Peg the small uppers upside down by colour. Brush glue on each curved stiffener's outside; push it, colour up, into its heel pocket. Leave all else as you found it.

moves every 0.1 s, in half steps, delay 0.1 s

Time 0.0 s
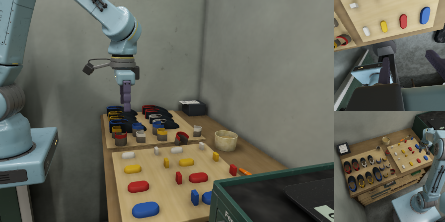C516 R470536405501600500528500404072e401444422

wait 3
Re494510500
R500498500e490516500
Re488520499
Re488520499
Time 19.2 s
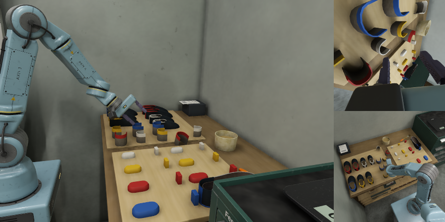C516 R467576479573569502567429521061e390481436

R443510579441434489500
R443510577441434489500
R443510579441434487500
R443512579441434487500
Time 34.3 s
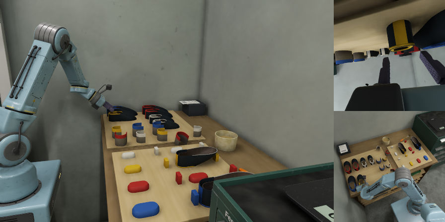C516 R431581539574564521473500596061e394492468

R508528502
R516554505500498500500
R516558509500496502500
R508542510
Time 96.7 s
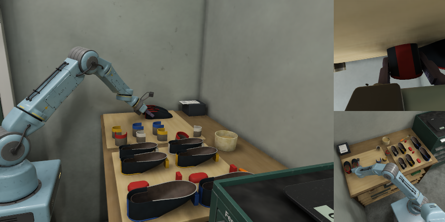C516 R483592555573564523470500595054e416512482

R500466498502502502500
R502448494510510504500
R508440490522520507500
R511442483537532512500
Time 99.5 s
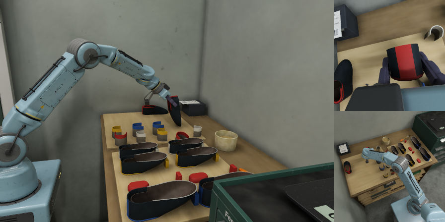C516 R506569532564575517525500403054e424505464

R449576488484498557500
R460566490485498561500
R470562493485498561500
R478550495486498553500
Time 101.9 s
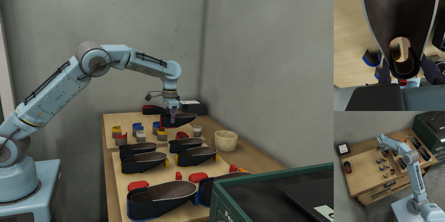C516 R505573485500600500527500404054e438507440

R529500389500498500500
R531500387
R531500389
R529500391
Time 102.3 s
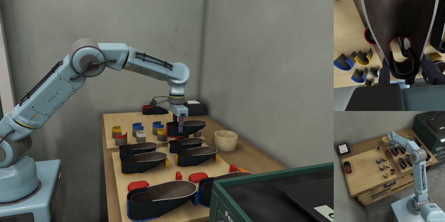C516 R512574460500600500528500404054e438506427

R529500389
R531500389
R531500391
R529502391
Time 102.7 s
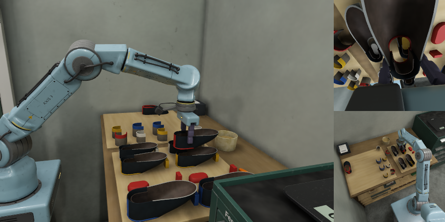C516 R518574435500600500528500404054e440508416

R527502395500498502500e518526449
R526506409e518530455
R521512425500500500500
R514512449
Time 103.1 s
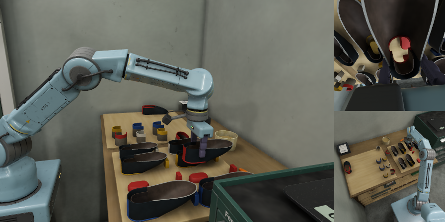C516 R525575411499600500529500404054e444514404

R509508472
R504506490
hold
hold
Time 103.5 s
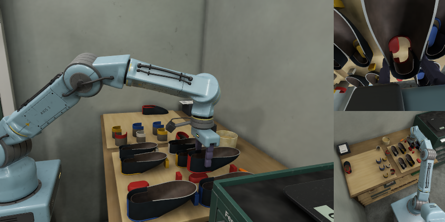C516 R526576405500600500529500404054e445516403

R500500500
R500500500
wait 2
R503502516500500498500
R503506530
R503514524
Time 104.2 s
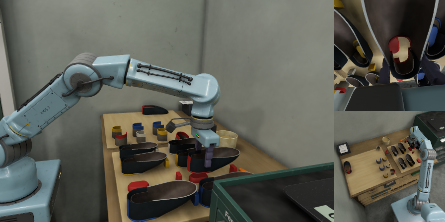C516 R526577406500600500528500404054e445516403

R500524506
R500534500
R498536500
R498532498
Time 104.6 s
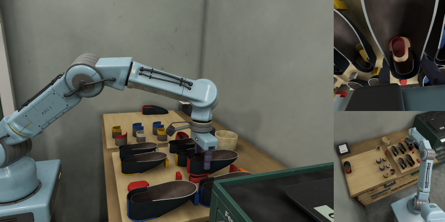C516 R527582409501600500528500404054e446517404

R496528498
R498522498
R498516500
R500508500
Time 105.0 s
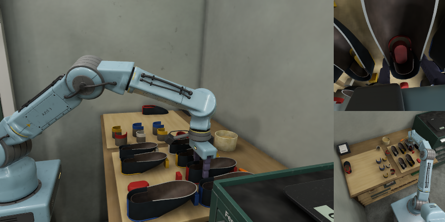C516 R526588409501600500528500404054e446517403

R500506500500500500500
hold
hold
R500500500
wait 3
R500500500500500500514
hold
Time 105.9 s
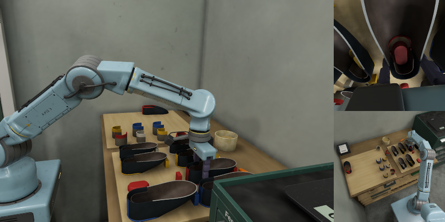C516 R526588409501600500528499404054e446517403

hold
hold
hold
hold
R498484504
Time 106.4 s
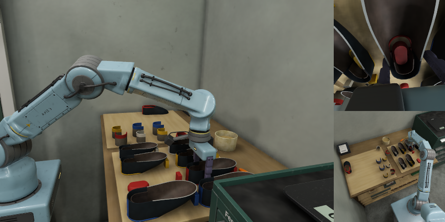C516 R526588409501600500528499404068e446517403

R498464506
R498446504
R498444504500500500460
R495462518500500500460
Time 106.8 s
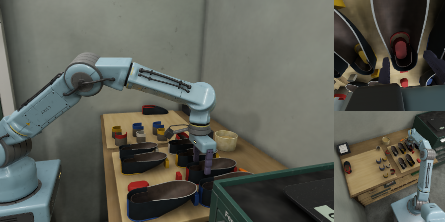C516 R526580410501600500528499404067e444514405

R490488538500500500460
R479500565502500498469
R472502591502500496500
R467500608502500494500
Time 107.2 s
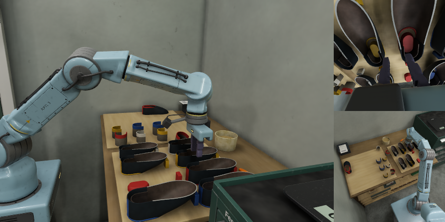C516 R522577420502600501528500404022e441509411

R465500614504500494500
R465498616504502494500e480476537
R467500616504502494500
R465502616504500494500
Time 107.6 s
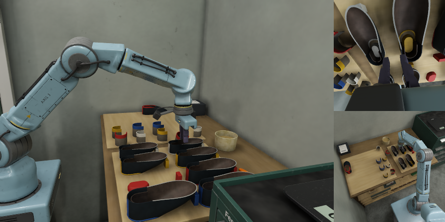C516 R516577442507600502528501404022e437505417

R465500618506500494500
R465500616506500494500
R465500616504500492500
R465498618504500492500
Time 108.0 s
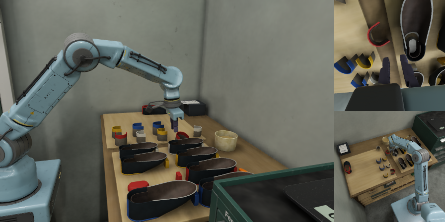C516 R508577468511599506527503404022e434502428

R465500618506500494500
R467500616506500494500
R467500616504500492500
R465500618504502492500e495512558
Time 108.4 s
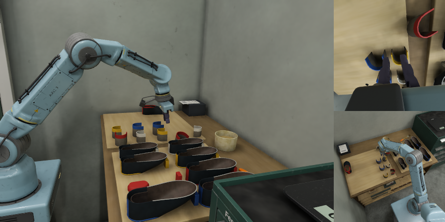C516 R501577494517598509527504404022e431502440

R465498616506502492500
R467500616506500494500
R465500620504500494500
R467500616504500494500
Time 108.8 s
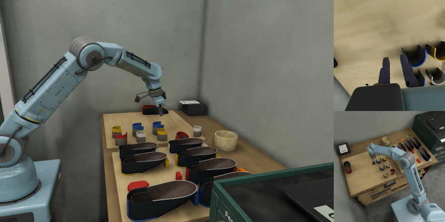C516 R492576523522597513527506404022e429506458

R465498616504500492500
R465500616504500494500
R465500618504500494500
R467500616504500494500
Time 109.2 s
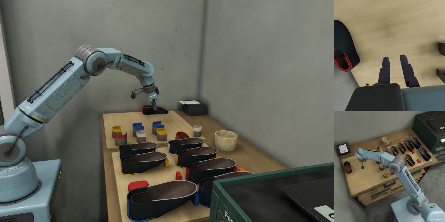C516 R485576546526595515527507404022e427512471

R465500612504500496500
R470504599504502496500
R476508585
R484508557
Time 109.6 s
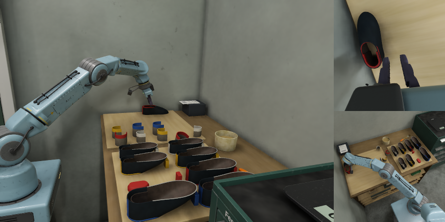C516 R478577570530594517527509404022e423526490

R489506534
R497502514
hold
R502498500
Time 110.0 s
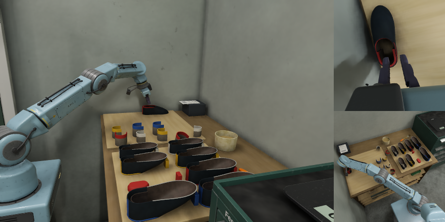C516 R475578578530594517527509404022e420536499

hold
hold
R500500500
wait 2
R504526498500496500500
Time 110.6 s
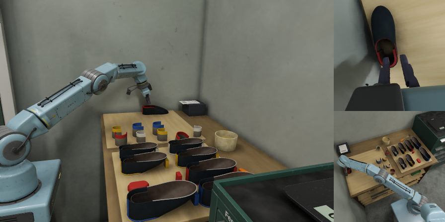C516 R475578578530594517527509404022e420536499

R506550496
R506552494500498500500
R502538494
R502522496e510500490
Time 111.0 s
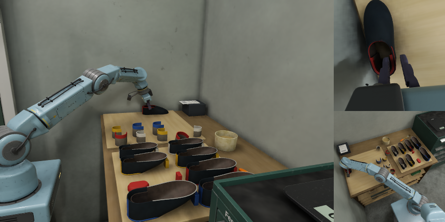C516 R476588577530594518529509405022e422535497

hold
hold
R498500500500500500485
hold
